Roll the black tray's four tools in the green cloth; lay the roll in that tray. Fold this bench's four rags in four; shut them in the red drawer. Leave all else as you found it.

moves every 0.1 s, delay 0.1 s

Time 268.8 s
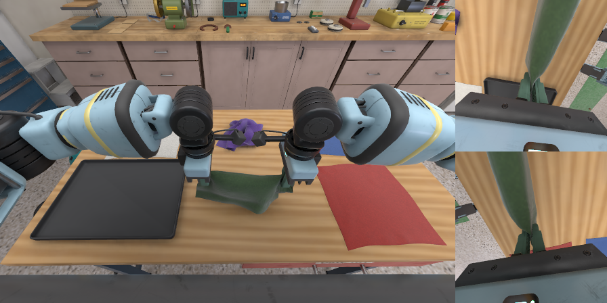C548 R537600308500600500501500600007e611552288 L486599312500600500499500400006e410553298 E500549

R493487502501500501500 L494487502
R491485503501500502500 L492486502501500498500e489490497
R489484503501500502500 L490485502
R488485503501500502500 L488486502501500498500
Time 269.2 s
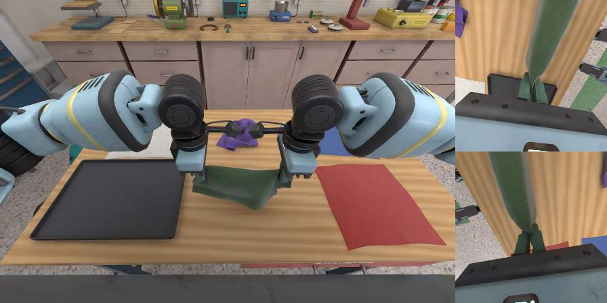C548 R534594310498600501501499600007e609550290 L482593313502600501499501400006e406549297 E500549

R487488503502500502500 L487489503501500498500
R485492504502500502500 L485492503501500498500
R482495505501500502500 L483494503501500498500
R478496505501500502500 L479496504502500498500
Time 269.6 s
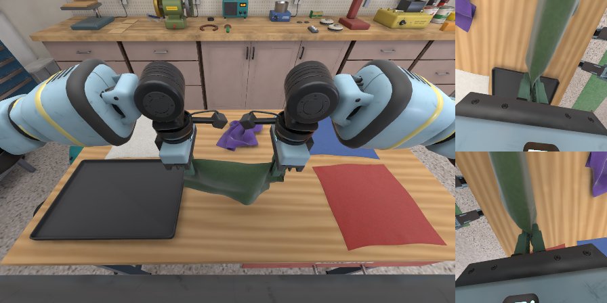C548 R526590312495600503501497600007e604548293 L475589314506600503499503400006e399548294 E500549

R474497505502500503500e481496510 L474497505502500498500
R470497506502500503500 L471497506502500498500
R467497506502500503500 L468497506502500497500
R465497506503500503500 L465498507502500497500
